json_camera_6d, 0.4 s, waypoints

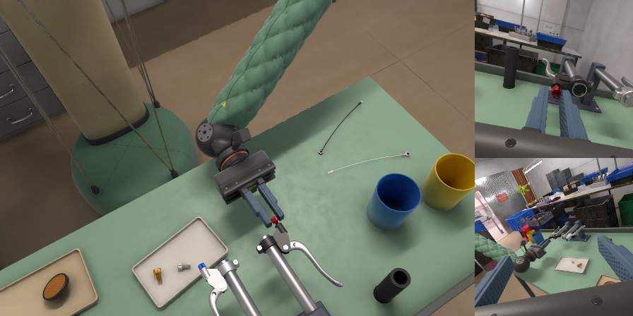R -500 -12 574, 96 23 -13, -26 91 -33, 110. L 63 106 722, 51 72 -48, -86 46 -22, 15. Camera 777, -6 -52 -85
{"right": {"position": [-0.500, -0.012, 0.574], "rotation": [-0.042, -0.348, -0.937, -0.263, 0.908, -0.326], "gripper": 0.110}, "left": {"position": [0.063, 0.106, 0.722], "rotation": [-0.062, -0.521, -0.851, -0.861, 0.460, -0.218], "gripper": 0.015}}

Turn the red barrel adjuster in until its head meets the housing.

{"right": {"position": [-0.499, -0.013, 0.574], "rotation": [-0.041, -0.349, -0.936, -0.262, 0.908, -0.327], "gripper": 0.110}, "left": {"position": [0.061, 0.100, 0.708], "rotation": [-0.061, -0.519, -0.853, -0.859, 0.463, -0.220], "gripper": 0.016}}
